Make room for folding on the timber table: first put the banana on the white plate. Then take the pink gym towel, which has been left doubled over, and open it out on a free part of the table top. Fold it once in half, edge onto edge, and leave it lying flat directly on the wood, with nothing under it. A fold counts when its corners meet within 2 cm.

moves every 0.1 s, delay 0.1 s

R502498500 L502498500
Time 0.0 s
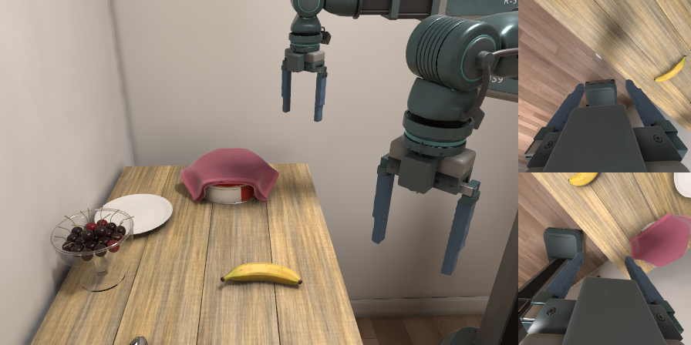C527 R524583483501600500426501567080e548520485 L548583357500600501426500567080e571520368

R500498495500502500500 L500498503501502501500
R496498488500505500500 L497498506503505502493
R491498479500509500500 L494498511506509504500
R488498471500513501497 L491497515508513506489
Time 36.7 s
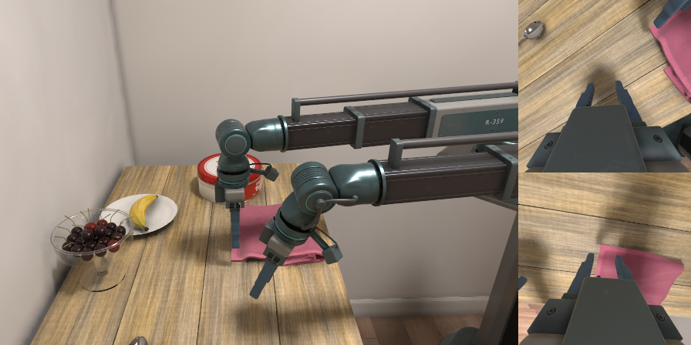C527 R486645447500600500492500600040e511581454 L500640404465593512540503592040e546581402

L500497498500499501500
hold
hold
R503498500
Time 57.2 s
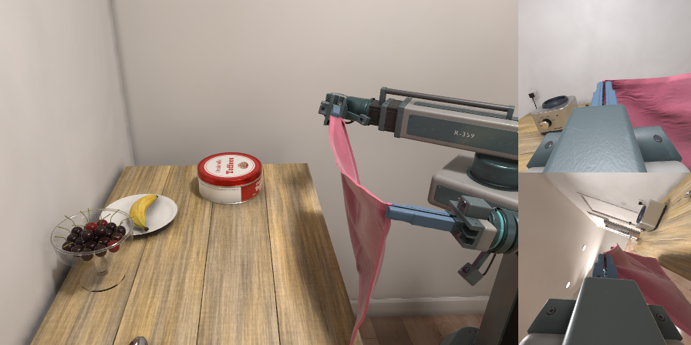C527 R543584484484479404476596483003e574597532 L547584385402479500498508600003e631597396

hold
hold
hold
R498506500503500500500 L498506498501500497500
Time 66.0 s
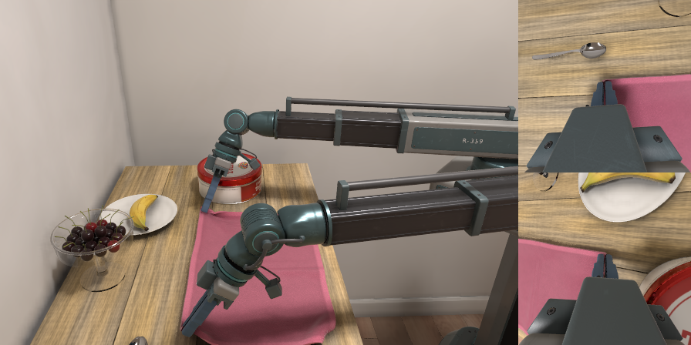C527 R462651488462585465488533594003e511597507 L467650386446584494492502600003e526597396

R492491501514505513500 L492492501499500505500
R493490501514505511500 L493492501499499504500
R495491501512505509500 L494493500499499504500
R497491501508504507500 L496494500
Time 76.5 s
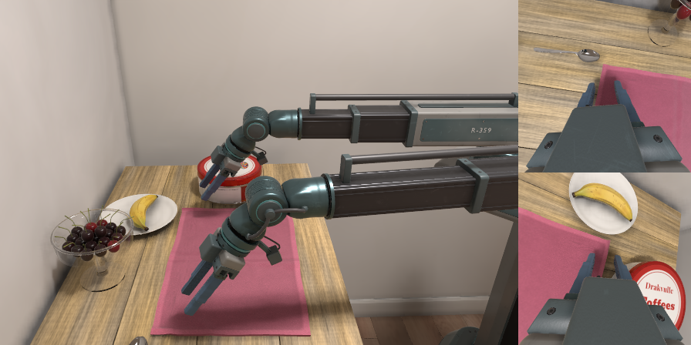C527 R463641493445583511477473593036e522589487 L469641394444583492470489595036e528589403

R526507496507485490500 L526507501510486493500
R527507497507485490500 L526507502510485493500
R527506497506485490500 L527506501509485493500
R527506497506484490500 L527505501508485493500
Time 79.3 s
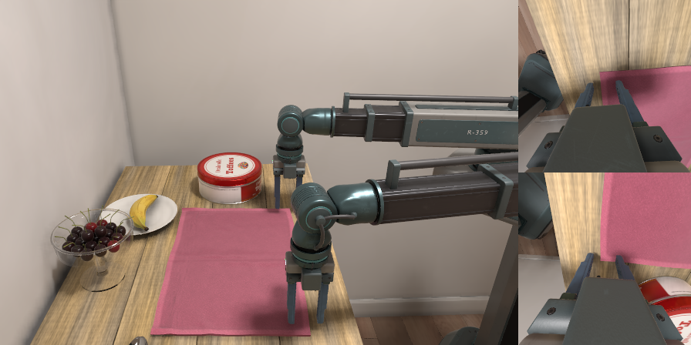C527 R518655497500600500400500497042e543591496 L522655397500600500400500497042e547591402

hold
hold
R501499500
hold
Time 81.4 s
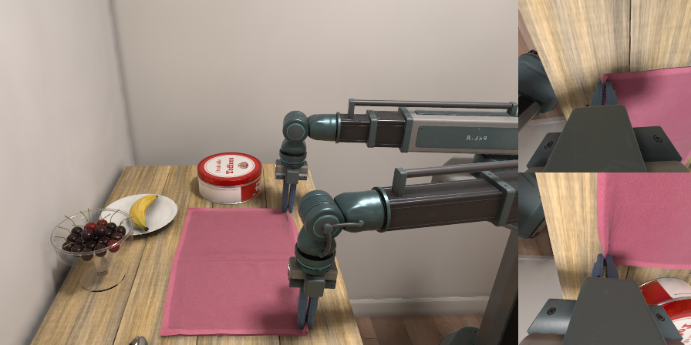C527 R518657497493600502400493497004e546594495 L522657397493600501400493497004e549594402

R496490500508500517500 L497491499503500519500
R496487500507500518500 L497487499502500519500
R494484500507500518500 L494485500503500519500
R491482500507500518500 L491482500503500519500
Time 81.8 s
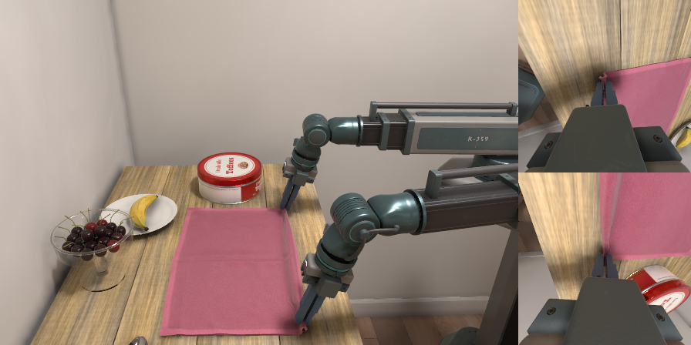C527 R516654497469594512405470495004e558594490 L520654397467594504406467496004e563594400

R488480500507500518500 L488480500503500519500
R485477500507500518500 L486477500503500519500
R480475500507499518500 L480475500503500519500
R475473499507499518500 L475473499503500519500
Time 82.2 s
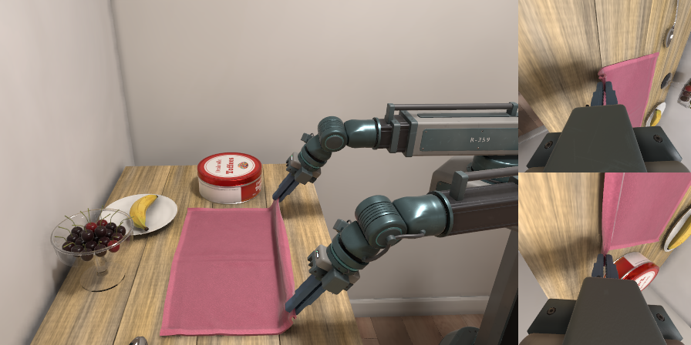C527 R510646497447582521415448491004e567594486 L514646397443582508417444494004e573594399

R469471499506500518500 L469471500503500518500
R464471500506500517500 L465471500503500518500
R461475500505500514500 L461474501503501515500
R459481499503500510500 L460481500502501511500
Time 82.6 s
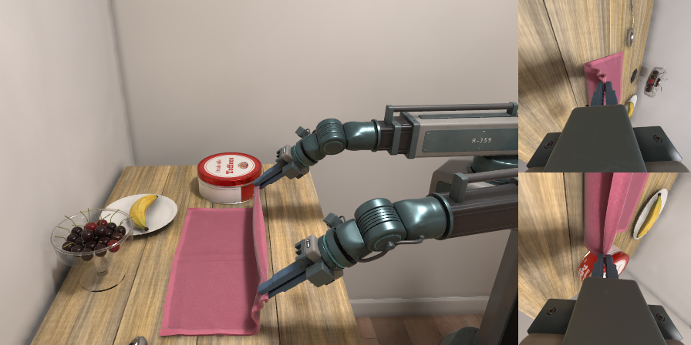C527 R496635497429565527430430485004e565594483 L500635396425565511434425492004e572594397

R459492500501500504500 L460492500501500503500
R460503501499499498500 L460503501500500497500
R461510501497499493500 L461510501499500493500
R462513500496500492500 L462513500499500491500
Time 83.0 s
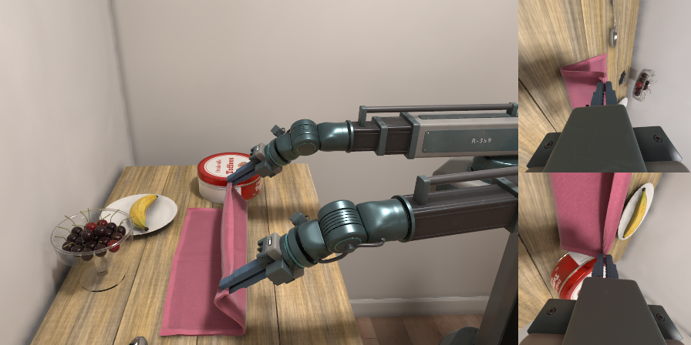C527 R478634497428563527432429485004e550594482 L482634396424563512435424491004e557594395

R463514500496500491500 L463515499499500490500
R464515500496500490500 L465515500499500490500
R471513500496500491500 L472512501498500491500
R480508500497500493500 L480508500498500493500
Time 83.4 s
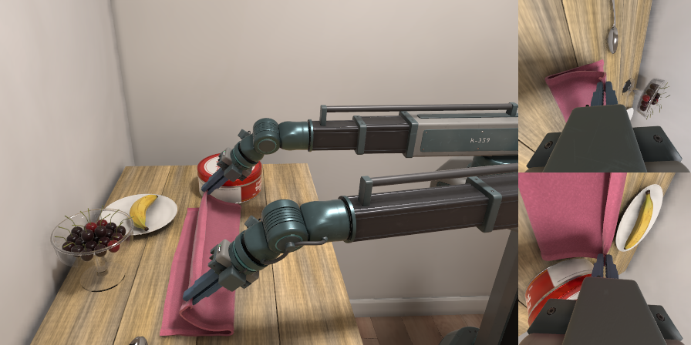C527 R462641497437574523422438489004e528594483 L466641396434574511425434492004e535594395

R491502500 L491503499499500495500
hold
R502498500 L502498500
R502498500500500500500
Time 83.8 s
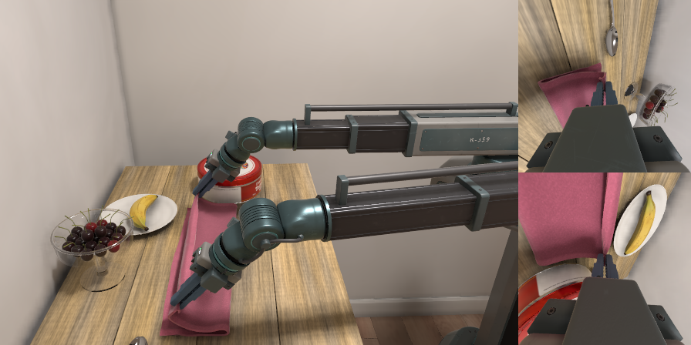C527 R458643496441578522420441490004e519594484 L462643396438578510422438493004e525594395

hold
R501501500 L501500500
R501507500e499509500 L501507500e500509500
R501515500e499517500 L501515500e500517500
R501519500e499521500 L501519500e500521500
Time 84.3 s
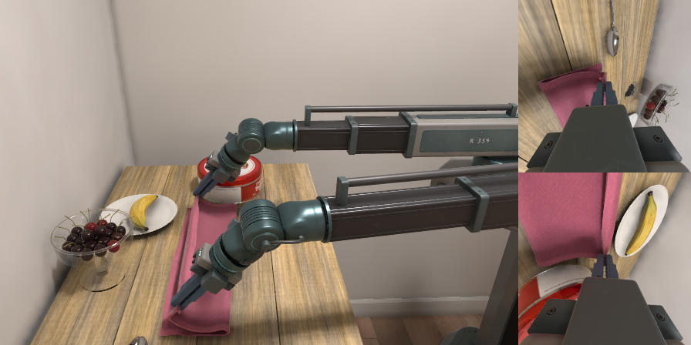C527 R458645496441578521420442490004e519596484 L462645396438578510422438493004e525596395

R501516500e499519500 L502516500e500519500
R502509500e499511500 L502509500e500511500
hold
hold
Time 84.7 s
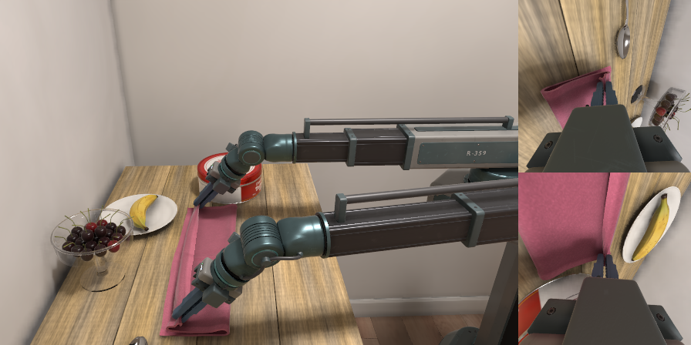C527 R458652496441578522420441490004e520603484 L462652396438578510422438493004e526603395

R501497500
hold
hold
R501495500 L501495500
R501488500e499490500 L501488500e499490500
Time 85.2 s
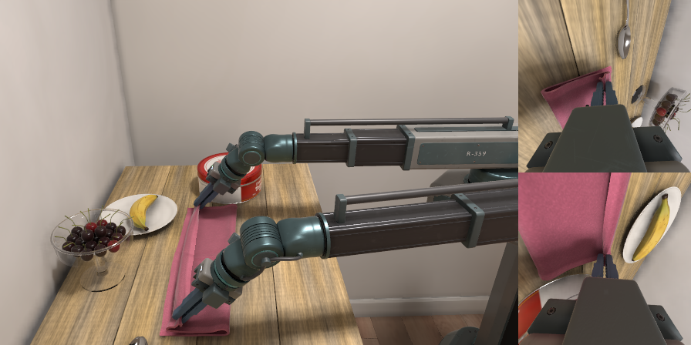C527 R458652496441578522420441490004e520603484 L462652396438578510422438493004e526603395

R501480500e499482500 L501480500e499482500
R502477500e499479500 L502476500e499479500
R502479500e499481500 L502479500e500481500
R501486500e499489500 L501486500e499489500
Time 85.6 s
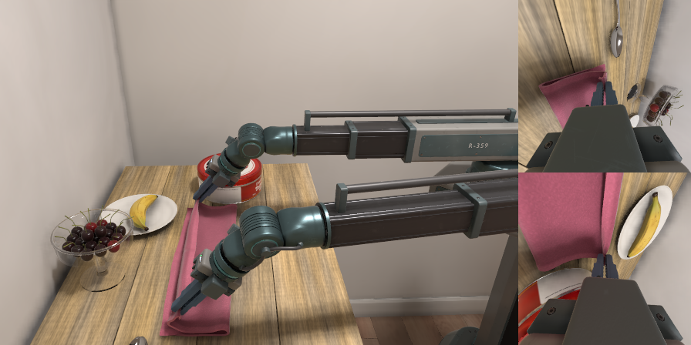C527 R458646496441578522420441490004e519597484 L462646396438578510422438493004e526597395

R501494501 L501494500
hold
hold
hold
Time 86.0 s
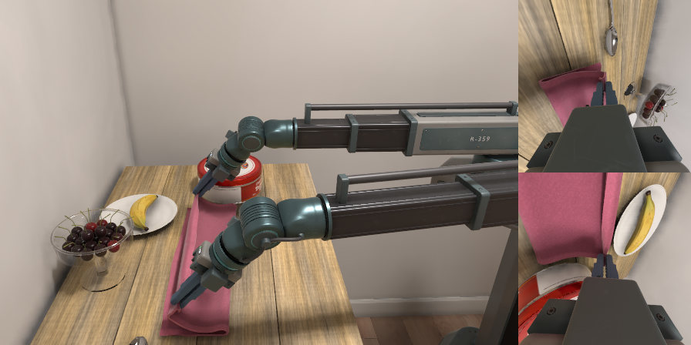C527 R458643496441578521420442490004e519594484 L462643396438578510422438493004e525594395

R501498500
L502498500
R506498500 L508498500
R511498500 L515498501
R514498500 L520498501
R514498501 L521498500
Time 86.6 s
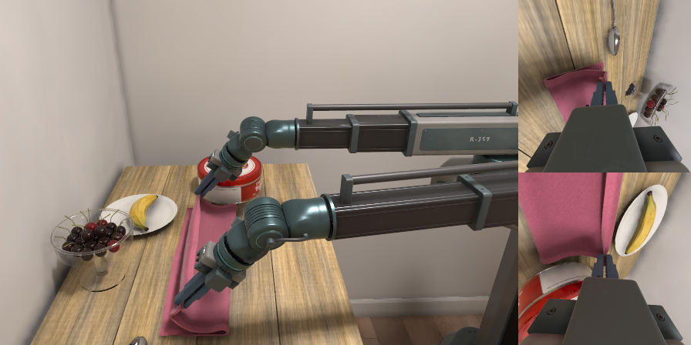C527 R459643496441578521420441490004e521594484 L465643396438578510422438493004e528594396

R510498501 L515498500
R505498500
hold
hold
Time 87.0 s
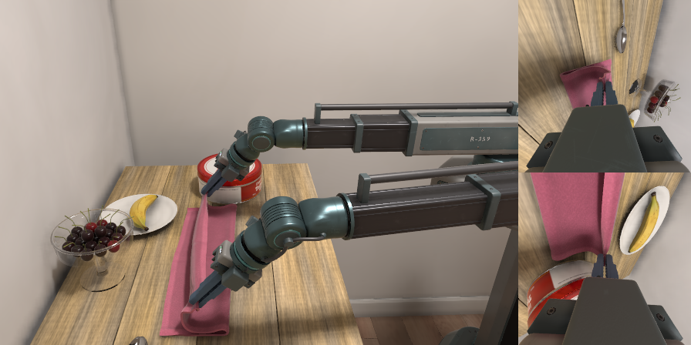C527 R463643497441578521420441490004e525594485 L471643396438578510422438493004e534594396

hold
hold
R508494501501500502500 L506494500501500503500
R515489501502500506500 L512489500501500506500
R523482500503500510500 L520483500502500510500
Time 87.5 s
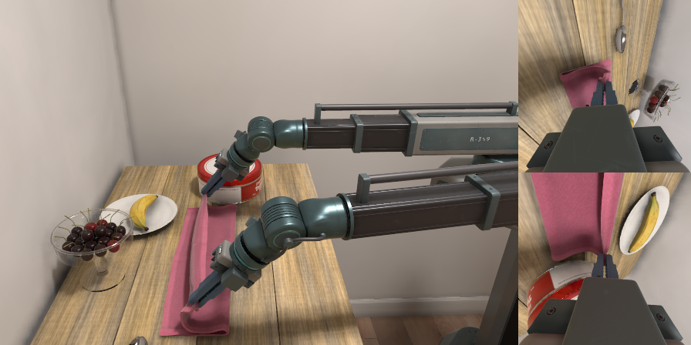C527 R464642497440577522420441489004e526594484 L471642397437577511422437493004e535594396

R528478500505500512500 L524478500503500512500
R532477501505500512500 L527477500502500513500
R533478501504500511500 L529478501502500512500
R534482502503500509500 L532482501502500509500
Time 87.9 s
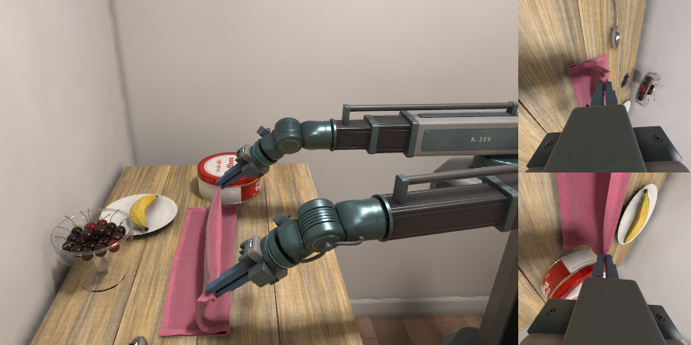C527 R475635497429566526430430486004e544594483 L480635397426566513433426491004e551594395

R533488501502500506500 L533488501501500506500
R524499501500500500500 L524499501500500500500
R510510501498500494500 L511509501499500494500
R491517500496500490500 L491517500498500490500
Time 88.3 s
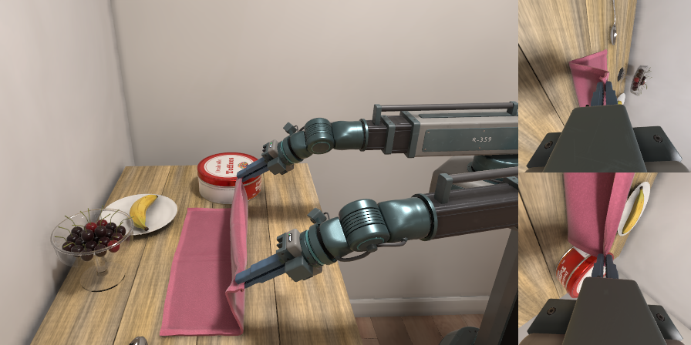C527 R487631498425560527435425484004e559594483 L492631397421560514439421490004e566594396

R477518499496500489500 L477518499498500488500
R469516499496500490500 L471516499498500489500
R468513499497500492500 L471512498498500491500
R468508499497500494500 L473508499498500493500
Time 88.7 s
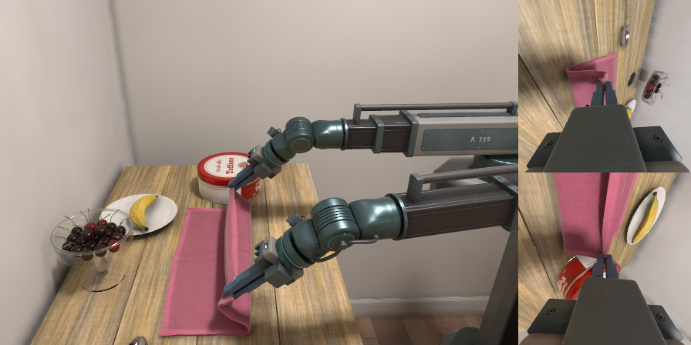C527 R479639497434571524425435488004e545594484 L484639397431571512428432492004e552594396

R467505499498500495500 L475506499499500495500
R473503500499500496500 L480503500499500496500
R481502499 L485502500
R491499500 L493500500
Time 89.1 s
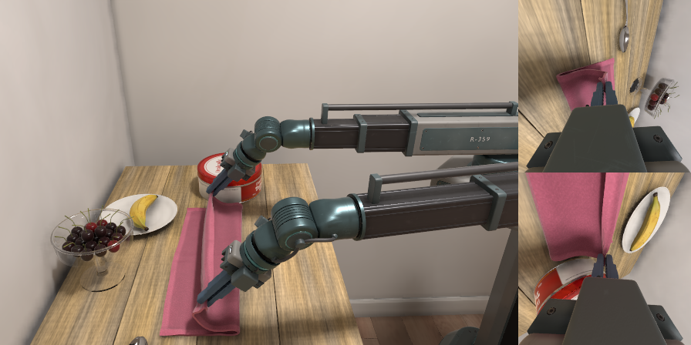C527 R465643497440577522420441489004e528594484 L473642396437577511422437493004e537594396

R498498500 L499498500500500499500
hold
hold
hold
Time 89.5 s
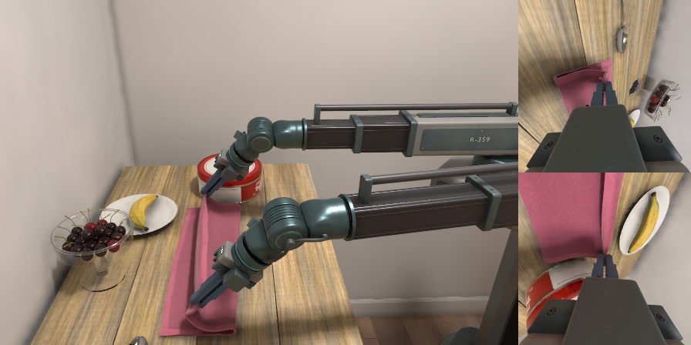C527 R463643497440577522420441489004e525594484 L471643396438577511422438493004e535594396

hold
R499500500499501498500 L500500500500500498500
R497503500498500496500 L499503500499500496500
R495506500498500494500 L497506500499500493500
R494507501497500493500 L496507499499500492500
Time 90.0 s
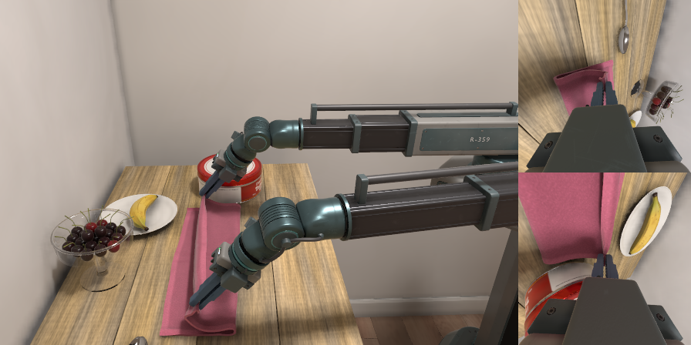C527 R462644496443580520418444490004e523594485 L470644396440580510420441494004e533594396

R494506501497500493500 L496506499499500493500
R496504501498500495500 L498504500499500495500
R499501500 L500501500499500497500
hold
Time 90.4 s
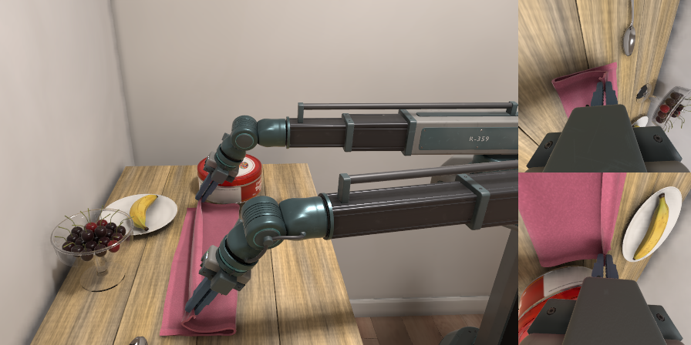C527 R459647497450585518413451492004e516594486 L469647396448585509415448494004e526594396

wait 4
L502498501
hold
hold
hold
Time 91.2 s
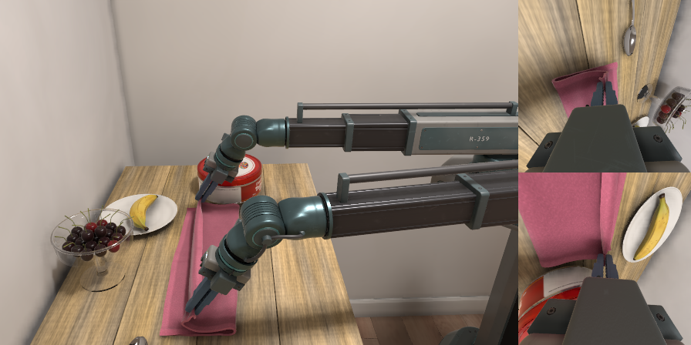C527 R459647497450585518413451492004e515594486 L469647396448585509415448494004e526594397

R502499500 L501499500
R502504500e499506500 L501504500e499506500
R501509500e499512500 L501509500e500512500
R501511500e498513500 L501511500e500513500
R501506500e499508500 L501506500e500508500
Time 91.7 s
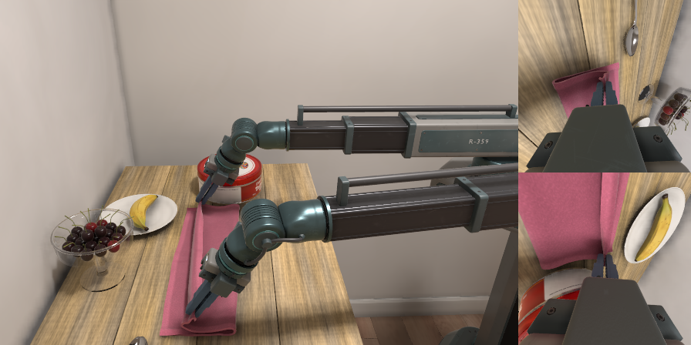C527 R459650496450585518413451492004e515596486 L469650396448585509415448494004e526596397

hold
hold
hold
hold
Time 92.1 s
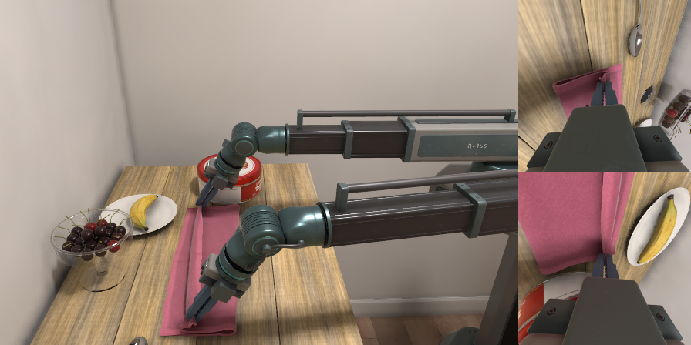C527 R459652496450585518413451492004e515598486 L469652396448585509415448494004e526598397

R501498500500500500527 L502498500500500500527
hold
L501498500
hold
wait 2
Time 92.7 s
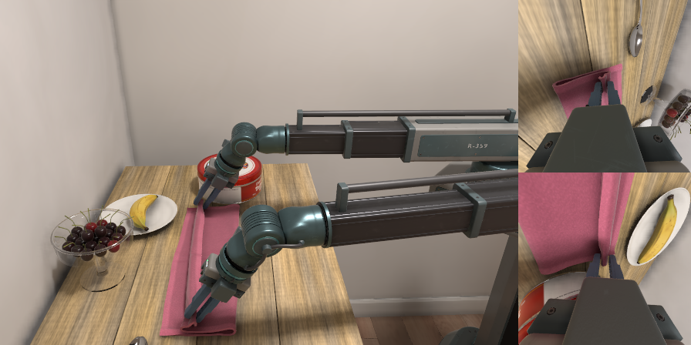C527 R459652496450585518413451492024e515598486 L469652396448585509415448494018e526598397

hold
hold
hold
hold
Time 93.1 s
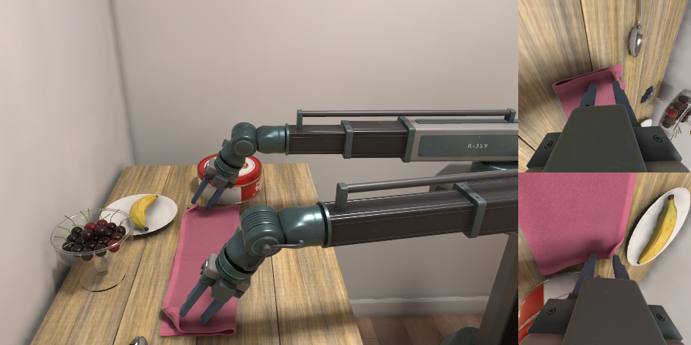C527 R459652496450585518413451492031e515598486 L469652396448585509415448494031e526598397

hold
hold
hold
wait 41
R501494500e499497500 L502494500e500497500
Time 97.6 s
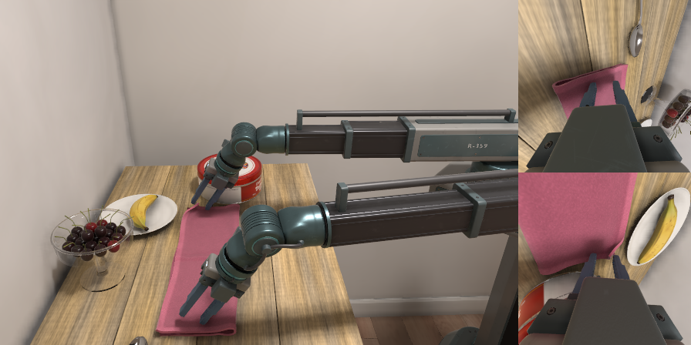C527 R459652496450585518413451492031e515598486 L469652396448585509415448494031e526598397

R501488500e499490500 L502487500e500490500
R502479500e500483500 L501479500e500483500
R502472501e502478499 L501472500e501478500
R501468501e503477499 L501467500e504477499
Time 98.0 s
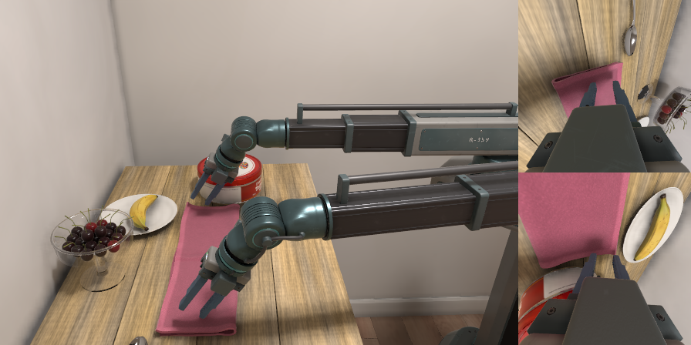C527 R459647496450585518413451492031e515594486 L469647396448585509415448494031e526594397

R501468500e502477499 L501468500e504477499
R501471500e500477499 L501471500e501477500
R501472500e499478500 L501472500e500478500
R501473500e498477500 L501473500e499477500
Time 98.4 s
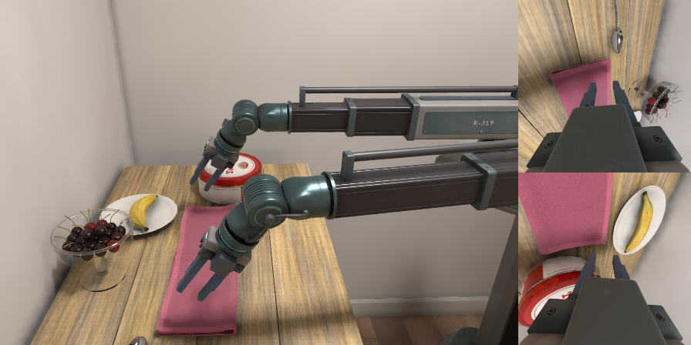C527 R459636497449584518414449492031e516584486 L469636396447584509416447494031e527584396

R502478500e496478501 L502477500e496478501
R502486500e497487501 L502486501e497487501
hold
L501499500
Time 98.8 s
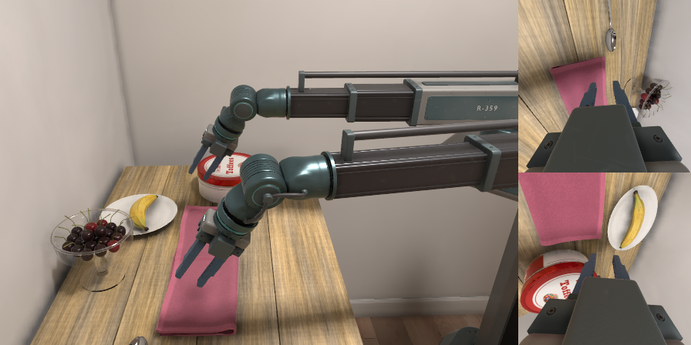C527 R459629497450585518413451492031e515575486 L469629396448585509415448494031e526575397

hold
hold
hold
hold
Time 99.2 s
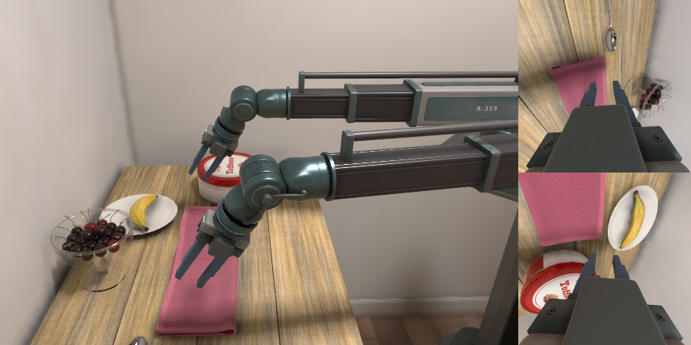C527 R459629497450585518413451492031e515576486 L469629396448585509415448494031e526576397

hold
hold
hold
hold
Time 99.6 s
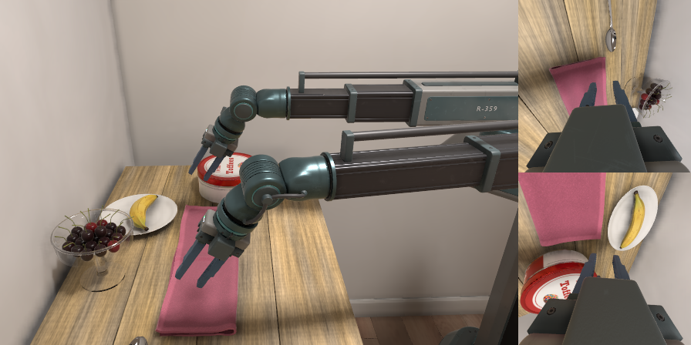C527 R459629497450585518413451492031e515576486 L469629396448585509415448494031e526576397

done
